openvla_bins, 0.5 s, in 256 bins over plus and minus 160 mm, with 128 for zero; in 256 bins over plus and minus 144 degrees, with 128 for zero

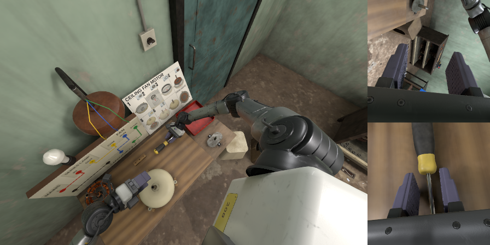R -92 106 879, -59 76 26, -70 -65 31, 31. L -155 226 534, 63 -36 69, 33 -68 -66, 55. Base. Camera 1675, 0 -44 -90

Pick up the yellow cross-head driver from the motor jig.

128 128 128 128 128 128 0 128 128 128 128 128 128 149 128 128 128
